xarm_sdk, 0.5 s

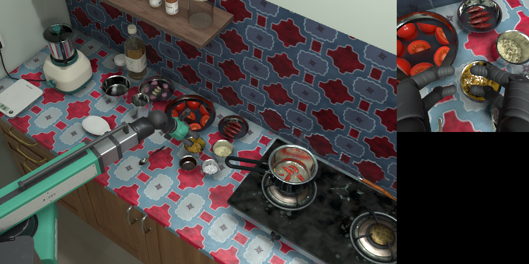R 416 -643 864, 29 -52 -80, -87 -49 0, 22, tips 19 -19 131, 18 19 131, -18 19 130, -18 -19 131. Camera -875 -470 2481, 62 -10 -78, -16 -99 0
arm.set_servo_cartesian([416.2, -643.4, 864.2, 179.8, -36.4, -60.3])
arm.set_gripper_position(150)
arm.move_thumb(18.7, -19.2, 130.9)
arm.move_index(18.4, 19.0, 130.9)
arm.move_middle(-18.4, 18.7, 130.2)
arm.move_ring(-18.4, -18.8, 131.1)

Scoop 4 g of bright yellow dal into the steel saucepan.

arm.set_servo_cartesian([416.5, -643.1, 830.0, 180.0, -19.2, -60.8])
arm.set_gripper_position(148)
arm.move_thumb(18.8, -19.2, 130.9)
arm.move_index(18.4, 19.1, 130.8)
arm.move_middle(-18.4, 18.9, 130.4)
arm.move_ring(-18.4, -18.9, 131.1)
